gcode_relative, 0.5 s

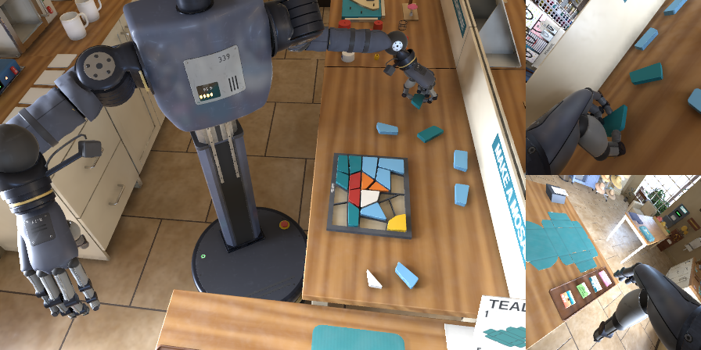R 481 -337 405, 0 0 -100, 100 0 0, 96, tips 15 -12 123, 21 106 124, 4 106 125, -13 107 122, -28 104 102. L 42 668 35, -1 5 -100, -78 -62 -3, 19, tips 17 -23 107, 17 -69 108, 6 -44 63, -10 -41 57, -22 -42 51. Base. Camera 882 -132 978, -62 17 -76, 36 93 -9

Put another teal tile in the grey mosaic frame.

T2 G91 G1 X66.0 Y-120.0 Z0.2 A0.1 B3.4 C-46.8 S3.9
